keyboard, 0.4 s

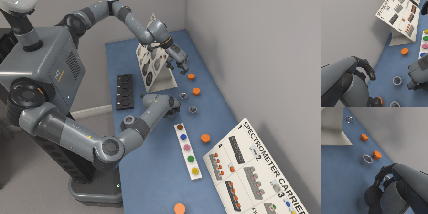R 5 919 695, 5 100 2, 78 -5 62, 22, tips 16 19 108, 26 72 108, 6 43 71, -13 40 63. L 43 732 806, 0 100 0, -89 0 46, 22, tips 18 -19 108, 26 -73 109, 6 -44 75, -13 -40 67. Camera 1768, -4 78 62, 100 6 0

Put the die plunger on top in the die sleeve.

R> a38 r47 s10 q4 x15 index 0 -1 -1 middle 0 0 -3 ring 0 0 -3
